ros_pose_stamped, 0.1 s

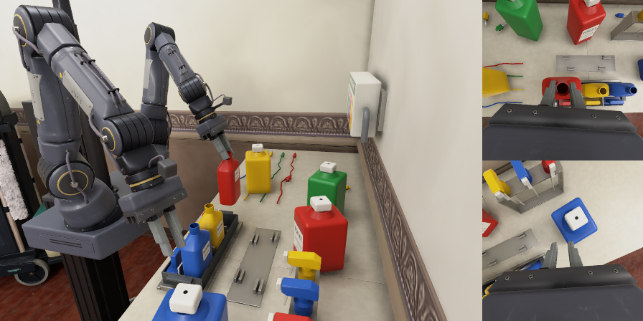R 438 -341 252, 35 -13 -93, -35 -94 0, 20. L 401 88 283, 47 -4 -88, -9 -100 -1, 26. Base. Camera 707 -747 593, -28 89 -35, 96 28 -4
right_pose: {position: {x: 0.4379, y: -0.3408, z: 0.2523}, orientation: {x: 0.966, y: -0.174, z: 0.188, w: 0.034}}
right_gripper: {position: 0.0205}
left_pose: {position: {x: 0.4010, y: 0.0885, z: 0.2826}, orientation: {x: 0.969, y: -0.047, z: 0.241, w: 0.008}}
left_gripper: {position: 0.0261}
base: {forward: 0.0000, left: 0.0000, turn_left: 0.000}

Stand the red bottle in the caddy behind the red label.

right_pose: {position: {x: 0.4381, y: -0.3411, z: 0.2521}, orientation: {x: 0.966, y: -0.174, z: 0.188, w: 0.035}}
left_pose: {position: {x: 0.3868, y: 0.0592, z: 0.2720}, orientation: {x: 0.969, y: -0.051, z: 0.240, w: 0.011}}
left_gripper: {position: 0.0183}
base: {forward: -0.0002, left: 0.0000, turn_left: 0.000}
